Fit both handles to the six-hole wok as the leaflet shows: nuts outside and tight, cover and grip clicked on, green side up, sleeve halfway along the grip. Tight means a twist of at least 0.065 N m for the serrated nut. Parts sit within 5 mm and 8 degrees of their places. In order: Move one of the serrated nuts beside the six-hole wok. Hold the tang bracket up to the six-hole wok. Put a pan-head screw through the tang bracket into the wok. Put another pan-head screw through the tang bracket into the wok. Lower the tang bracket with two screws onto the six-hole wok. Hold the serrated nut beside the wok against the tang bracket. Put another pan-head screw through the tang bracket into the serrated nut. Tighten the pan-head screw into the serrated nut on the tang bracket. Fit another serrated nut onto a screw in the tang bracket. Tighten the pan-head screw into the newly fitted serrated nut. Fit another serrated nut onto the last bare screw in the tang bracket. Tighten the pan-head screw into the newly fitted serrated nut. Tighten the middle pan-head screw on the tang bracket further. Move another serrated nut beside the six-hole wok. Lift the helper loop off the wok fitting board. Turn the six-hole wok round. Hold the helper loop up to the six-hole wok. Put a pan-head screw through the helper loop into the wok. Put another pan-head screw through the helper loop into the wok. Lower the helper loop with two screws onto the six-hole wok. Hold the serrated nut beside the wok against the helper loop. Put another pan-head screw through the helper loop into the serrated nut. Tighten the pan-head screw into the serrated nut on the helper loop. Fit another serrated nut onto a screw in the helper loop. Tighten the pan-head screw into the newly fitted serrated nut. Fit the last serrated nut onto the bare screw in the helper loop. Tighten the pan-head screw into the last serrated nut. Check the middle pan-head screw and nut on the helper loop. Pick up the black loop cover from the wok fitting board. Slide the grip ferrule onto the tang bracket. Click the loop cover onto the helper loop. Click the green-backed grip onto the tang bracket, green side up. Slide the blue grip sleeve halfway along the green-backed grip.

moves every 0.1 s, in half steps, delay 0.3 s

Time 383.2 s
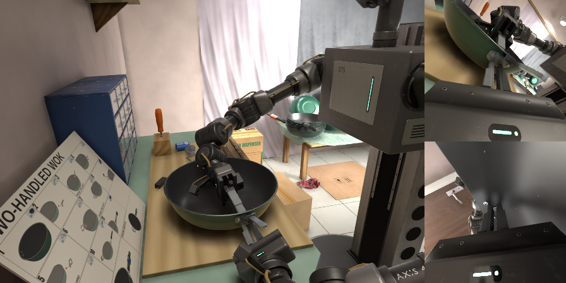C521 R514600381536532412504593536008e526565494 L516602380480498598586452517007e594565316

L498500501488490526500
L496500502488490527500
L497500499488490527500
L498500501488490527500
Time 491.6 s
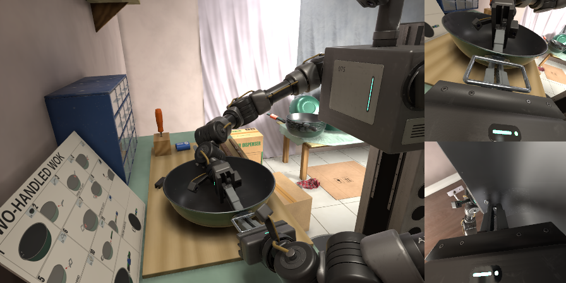C521 R513599384534532412504593536007e525565498 L514602381465524591593500536007e596549311

R500500500
hold
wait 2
R500500500500500500510
R499500503500500500505
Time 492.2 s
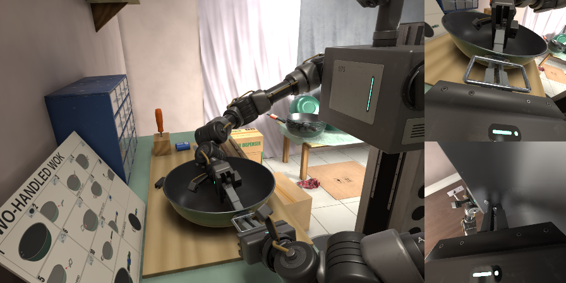C521 R513599384534532412504593535007e525566498 L514602381465524591593500536007e596548311

hold
R500500500
R502498499499498503500
R500498500487488530500
R497498503472476568500
R497500503461466593500
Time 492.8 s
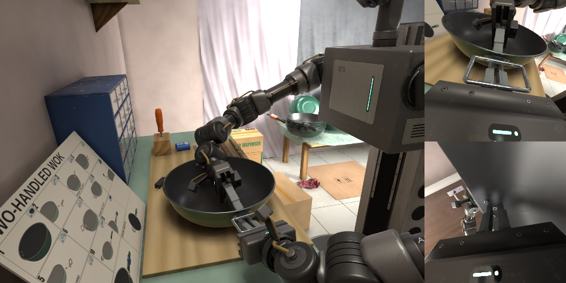C521 R513600384534532412504593535012e525566498 L514602381465524591593500536007e596549311

R499500503459464598500
R500500500458464599500
R500500500458464601500
R500500500458464601500
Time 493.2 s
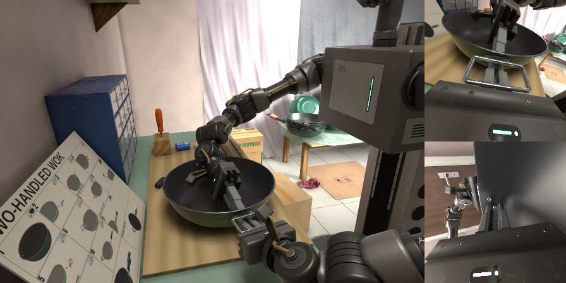C521 R513599384535532412463591518012e523563500 L514602381465524591593500536007e596549310

R498500501458464601500
R501500502459464598500
R500498500459464598500
R500500500459464598500
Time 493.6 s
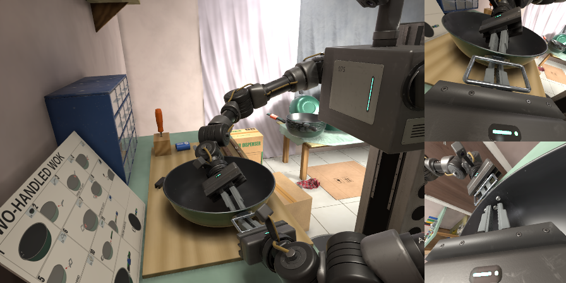C521 R512599384535532412412544481012e521558501 L514602381465524591593500536007e596549310

R500500500459464598500
R500500500458464599500
R500500500459464598500
R500500500459464598500
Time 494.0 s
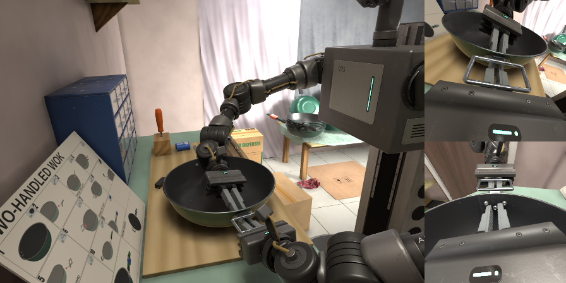C521 R513599384535532412415470456012e520552500 L514602381465524591593500536007e596549310

R500500500459466598500
R502502495472476568500
R504504489487488530500
R505504491
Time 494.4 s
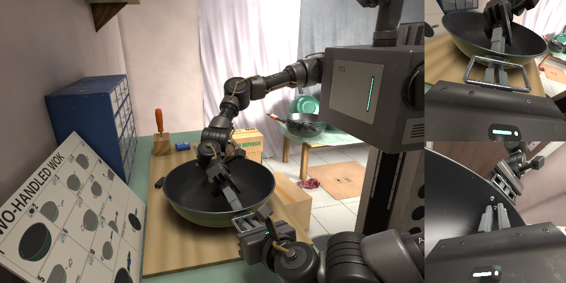C521 R513599384535532412470415457012e520548497 L514602381465524591593500536007e596549310

R501502497
hold
hold
R501502497501500497488
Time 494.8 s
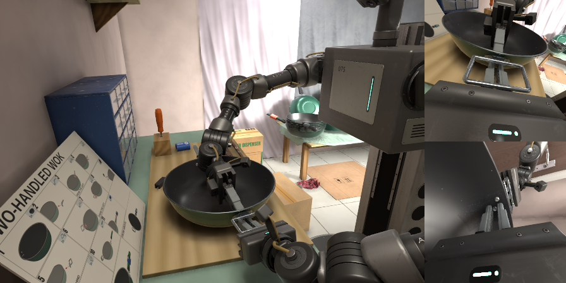C521 R513600383535532412503406467012e520547495 L514602381465524590593500536007e596549310

hold
hold
hold
R501500497501502497500
R501500497513512470500
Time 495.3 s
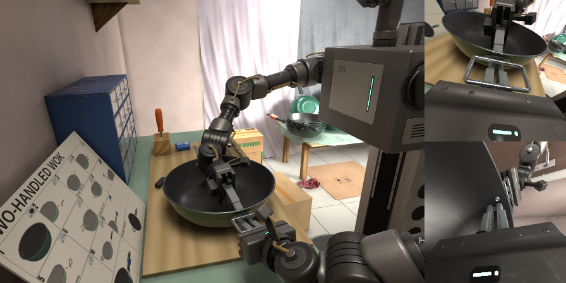C521 R513600383535532412502406467008e521547494 L514602381465524590593500536007e597549310

R501500497528526432500
R502500499538534405500
R502500499542536399500
R502500499541538397500
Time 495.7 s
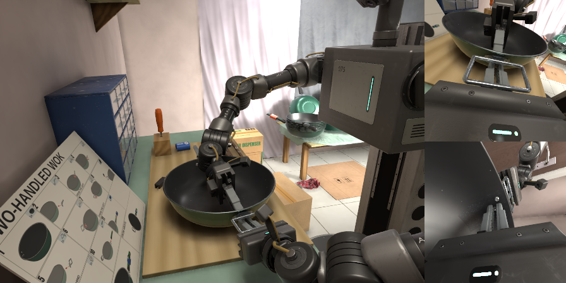C521 R513600383535532412495407464008e520547495 L514602381465524590593500536007e597549310

R502500499540538400500
R502500499540536400500
R502500499540536400500
R501500497542536399500
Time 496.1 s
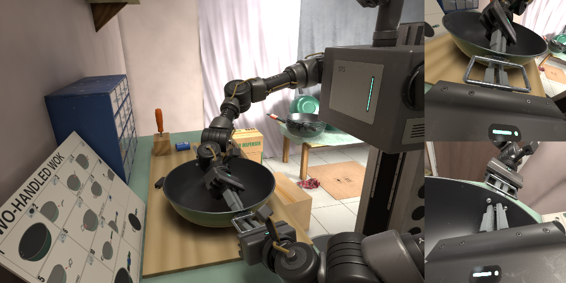C521 R513600383535532412431446453008e520551498 L514602380465524590593500536007e597549310

R501500497542536399500
R501500497542536399500
R501500497540536400500
R501500497540536400500
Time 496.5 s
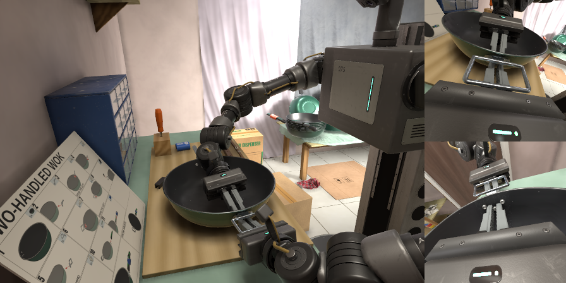C521 R513600383534532412406517470008e521556499 L514602380465524591593500536007e597549310

R500500500542538399500
R500500500542536399500
R501500497539536403500
R501500497528524432500
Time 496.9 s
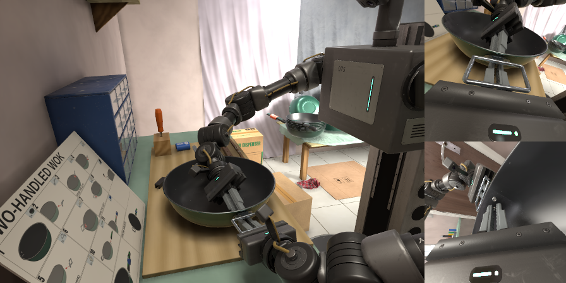C521 R513600383535532412432574500008e523561499 L514602380465524590593500536007e597549310

hold
R502500499501502493500
hold
hold
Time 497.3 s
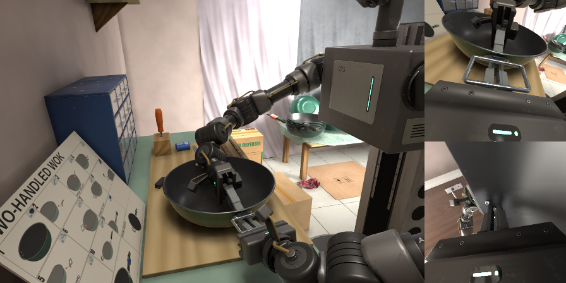C521 R513600383534532412502594535008e525566497 L514602381465524590593500536007e597549310

R502500499501498502510
R502500499501500502505
hold
L499500503
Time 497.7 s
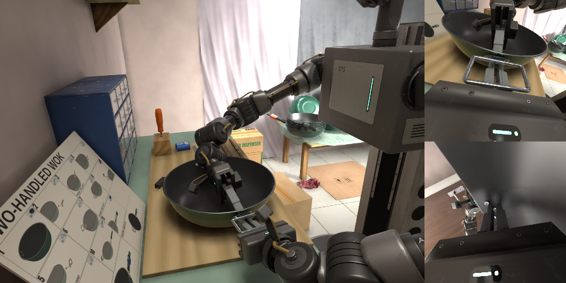C521 R513600383534531412505593535008e525566497 L514602381465524591593500536007e597549310

R500504500
R499502503
R496500506498498505500
R496500506486486535500
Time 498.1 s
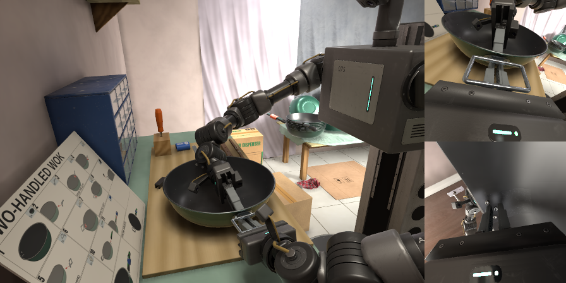C521 R513599383534532412505593536012e525566497 L514602381465524590593500536007e597548310

R497498503470472573500
R498498501460466595500
R499500503458464601500
R501500502459464598500
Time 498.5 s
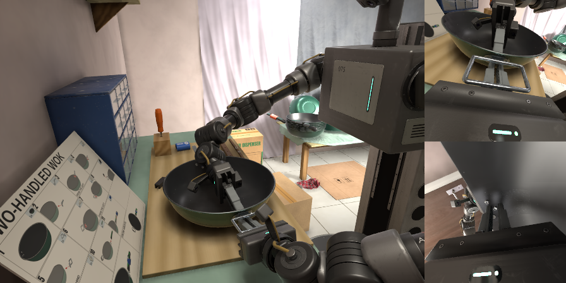C521 R513600384535532412495595532013e525565498 L514602381465524590593500536007e597548310

R500500500459464598500
R500500500458464599500
R498500501458464601500
R501500502458464601500
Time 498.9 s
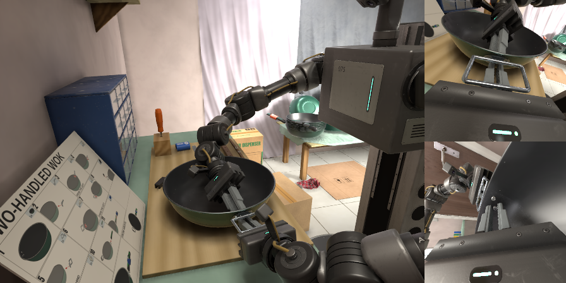C521 R513599384535532412431572499013e522560500 L514602381465524590593500536007e597548310

R500498500458464601500
R500500500459464598500
R500498500458464599500
R500500500458464599500
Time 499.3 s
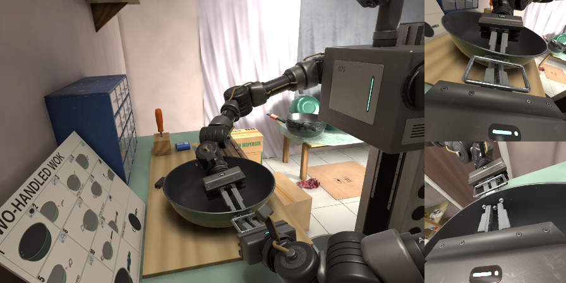C521 R513599384534532412406506465013e521555500 L514602381465524590593500536007e597548310

R500500500459464598500
R500500500460464600500
R500500500461466597500
R501502497473476565500
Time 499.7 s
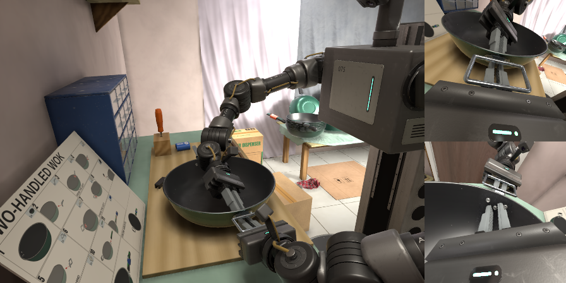C521 R513599384535531412439436453013e520551499 L514602381465524590593500536007e597548310

R504502494
R502502495498498505500
R502502499500500500500
R502500499500500500487
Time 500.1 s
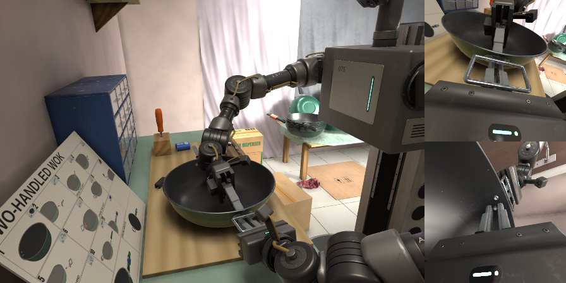C521 R513599384535532412500406466013e520547495 L514602381465524590593500536007e597548310

hold
hold
hold
R502500499507506481500
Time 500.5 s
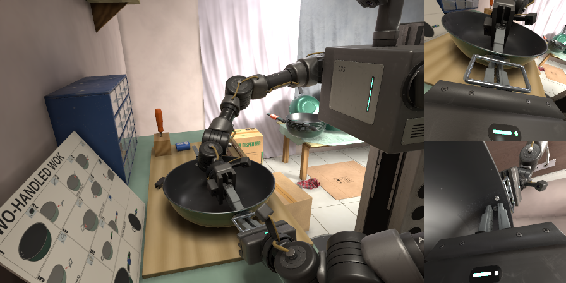C521 R513600383535532412503406467012e520547495 L514602381465524590593500536007e597548310

R502500499522520443500
R502500499535532413500
R502500499540536400500
R502500499540536400500
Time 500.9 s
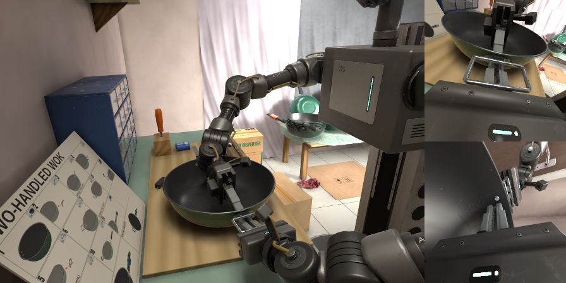C521 R513600383535532412499406465008e520547495 L514602381465524590593500536007e597548310

R502500499542536399500
R502500499542536399500
R501500497540536400500
R501500497540536400500
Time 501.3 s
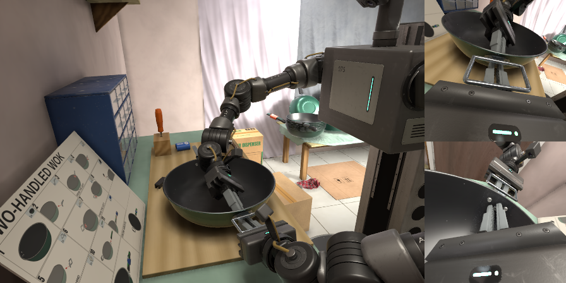C521 R513600383535532412436439453008e520551498 L514602381465524590593500536007e597548310

R501500497540536400500
R501500497542538399500
R501500497542538399500
R499500498542536399500
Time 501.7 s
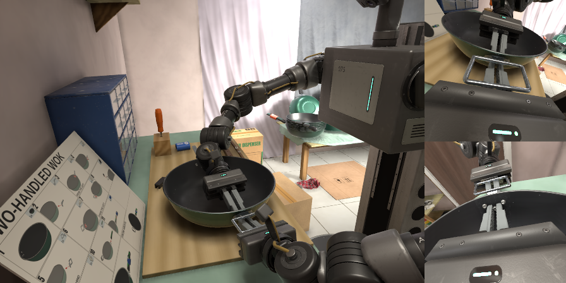C521 R513600383535532412406510466008e521556499 L514602381465524590593500536007e597548310

R499500498540536400500
R499500498541536402500
R500500500541536402500
R499500498534530416500 L501500502
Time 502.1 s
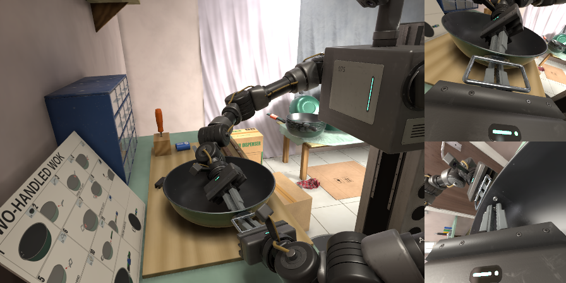C521 R513600383535532412434575501008e523561499 L514602381465524590593500536007e597548310

R500502500518518454500
hold
hold
hold
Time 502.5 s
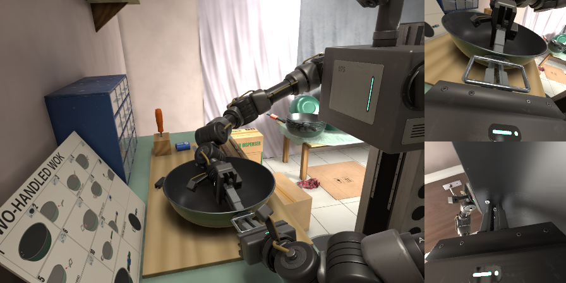C521 R513600383535532412498594533008e525565497 L514602381465524590593500536007e597548310

R500500500500500500510
R500500500500500500505
hold
hold
hold
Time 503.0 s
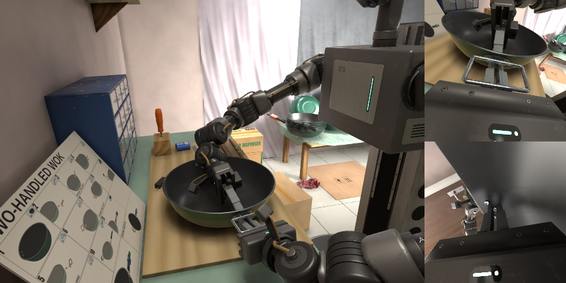C521 R513600383535531412505593535008e525566497 L514602381465524590593500536007e597548310

R497500503
R498498505493494519500
R498498505478480557500
R499498503465468587500
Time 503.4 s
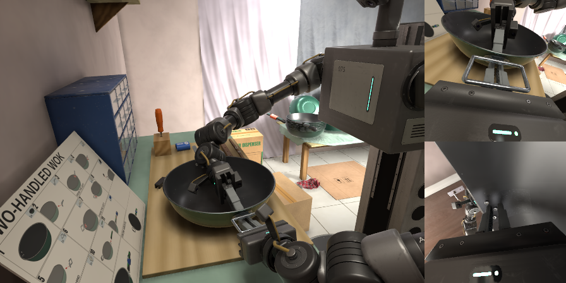C521 R513600383535531412505593535012e525566497 L514602381465524590593500536007e597548310

R498500501459464598500
R500500500459464598500
R501500502458464601500
R501498502458464601500
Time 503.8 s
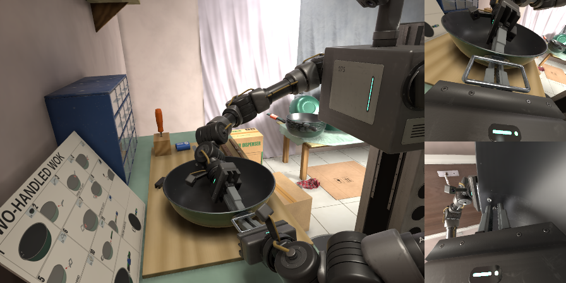C521 R513600384535532412461591518013e524564499 L514602381465524590593500536007e597548310

R501500502459464598500
R498498501458464599500
R500500500458464599500
R500500500458464599500
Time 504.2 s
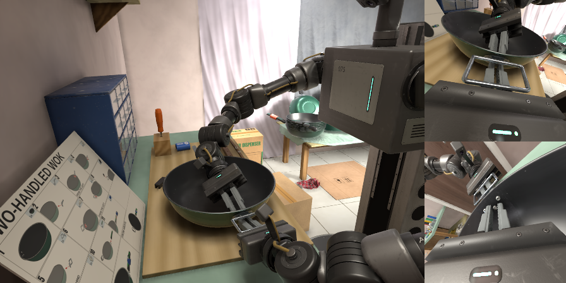C521 R513599384535532412412543481013e522559500 L514602381465524590593500536007e597548310

R500500500460464600500
R500500500460464600500
R502498499459464598500
R500500500459464598500
